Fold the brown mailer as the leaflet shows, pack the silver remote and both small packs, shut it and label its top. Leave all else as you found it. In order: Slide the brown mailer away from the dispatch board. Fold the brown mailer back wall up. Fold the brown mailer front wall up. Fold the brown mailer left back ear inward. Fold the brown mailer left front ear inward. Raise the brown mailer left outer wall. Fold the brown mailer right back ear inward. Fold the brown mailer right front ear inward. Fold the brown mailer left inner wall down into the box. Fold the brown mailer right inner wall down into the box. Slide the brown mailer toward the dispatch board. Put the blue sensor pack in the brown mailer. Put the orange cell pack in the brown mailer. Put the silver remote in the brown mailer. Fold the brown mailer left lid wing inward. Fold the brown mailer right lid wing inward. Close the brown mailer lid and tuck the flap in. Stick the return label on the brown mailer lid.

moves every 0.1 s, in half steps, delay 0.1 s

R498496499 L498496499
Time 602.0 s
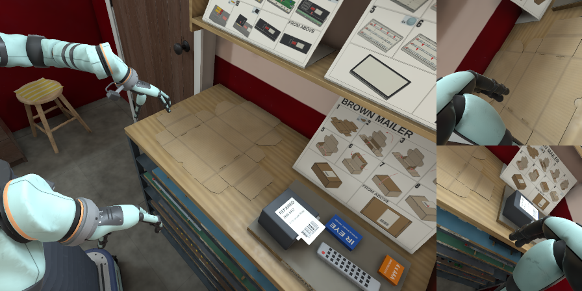C546 R466613300500600500591500541081t513490603i518589604m503590605e431615234 L458620399500600500409500459080t513510603i518411604m503410605e372590426

B503502503
B512507512
B523513523
B533520534
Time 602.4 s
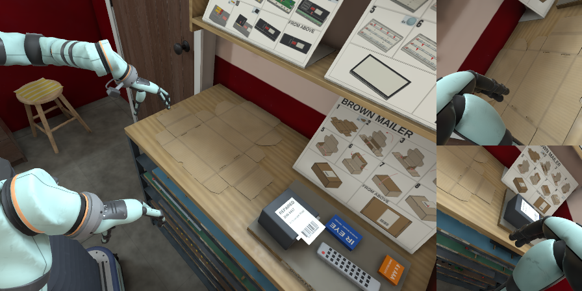C546 R468612304500600501590500543081t513490603i518589604m503590605e434615238 L457618404500600500410500457080t513510603i518411604m503410605e372590428

B541526543
L504506514 B547530549
B551532552
B551533553
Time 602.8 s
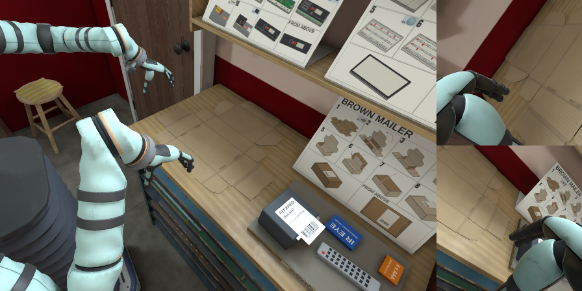C546 R482613347499600500583501556081t513490603i518589604m503590605e459615276 L456620443500600500418500443080t513510603i518411604m503410605e366590454

B549531552
B545528548
B538524540
B530519530
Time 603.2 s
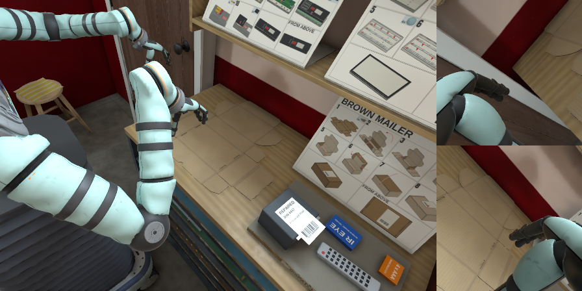C546 R487613386500600499574501568081t513490603i518589604m503590605e475615311 L447620477500600499426500432080t513510603i518411604m503410605e357590474

R496496493 B519511519
B508504508
hold
hold
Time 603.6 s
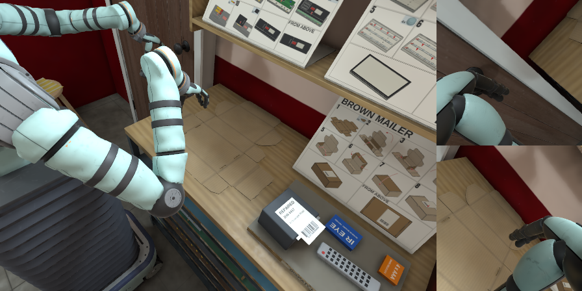C546 R488613395500600500571500570081t513490603i518589604m503590605e478615320 L444620485500600500429500430080t513510603i518411604m503410605e355590479

hold
hold
hold
hold
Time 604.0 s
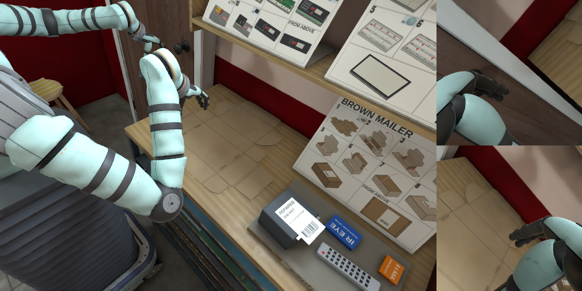C546 R488613394500600500571500570081t513490603i518589604m503590605e478615320 L445619484500600500429500430080t513510603i518411604m503410605e355590479

hold
hold
R497498494 L497496494
R499508499e527476479 L499508499e503512500
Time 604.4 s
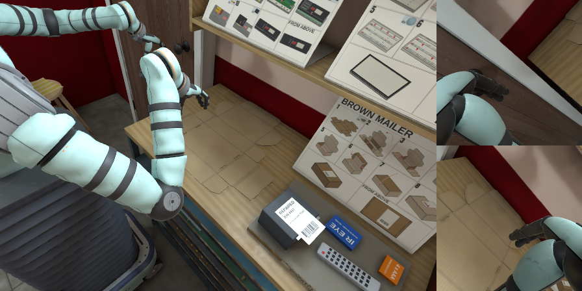C546 R488613394500600500571500570081t513490603i518589604m503590605e478615320 L445620484500600500429500430080t513510603i518411604m503410605e355590479

R499524501e556456460 L499526501e504530502
R501538501e559458461 L500542500e504546504
R501548501e550468466 L500550500e504552504
R499550499e539476474 L500548500500500500500e504552504
